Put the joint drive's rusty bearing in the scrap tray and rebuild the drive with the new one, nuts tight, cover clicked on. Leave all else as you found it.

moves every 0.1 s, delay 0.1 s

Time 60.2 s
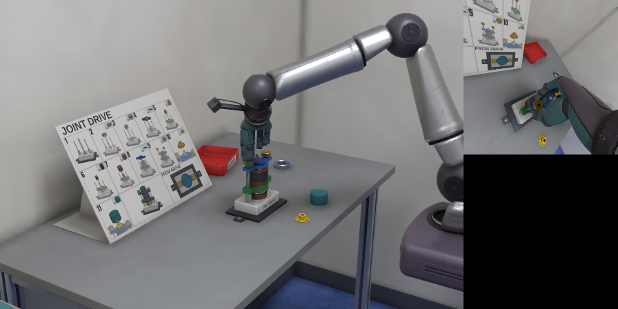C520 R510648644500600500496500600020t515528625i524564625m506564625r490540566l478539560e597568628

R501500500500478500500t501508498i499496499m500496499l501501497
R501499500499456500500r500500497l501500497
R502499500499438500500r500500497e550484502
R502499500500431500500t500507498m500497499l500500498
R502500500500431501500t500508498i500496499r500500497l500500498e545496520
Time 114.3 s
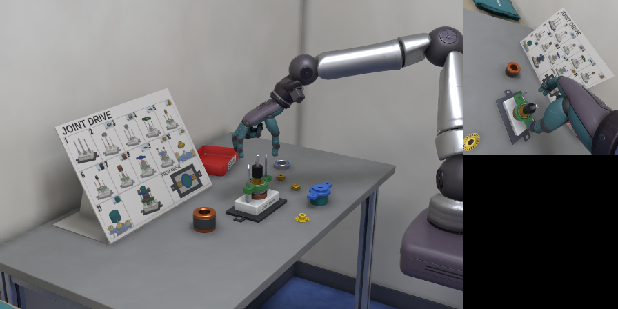C520 R516648654500600500400500496071t515504625i523590626m506590626r490540566l479539560e631581663

R501518499
R501511500
hold
hold
R501500499
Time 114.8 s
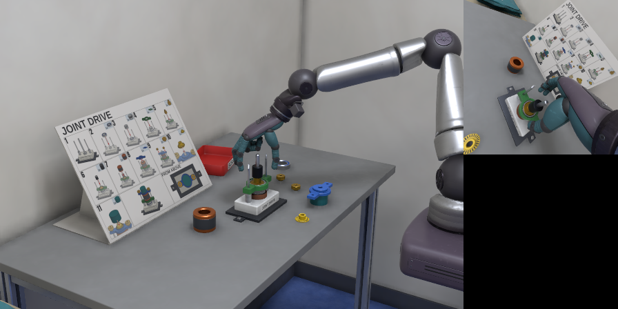C520 R516656654500600500400500496071t515504625i523590626m506590626r490540566l479539560e629583665

hold
hold
R501500500t500510500i500489500m500488500
R501501500
Rt499510500i500490500m500488500
Rt499509500i500488500m500487500
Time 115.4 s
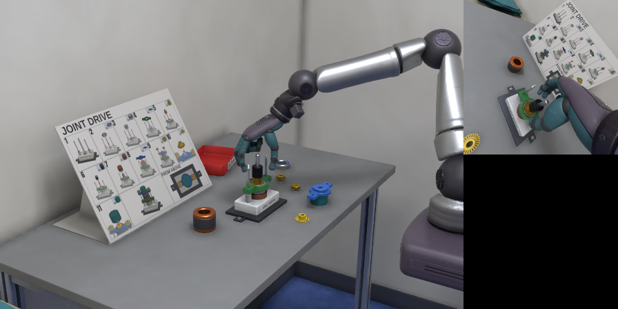C520 R516656654500600500400500496052t516512625i523580626m506579626r490540566l479539560e629583665

Rt500509500i500488500m500487500
Rt500509499i500487499m500487499
Rt500511499i500493499m500493499
Rt500510500i500494500m500499500
Rt500501500i500499500m500498499
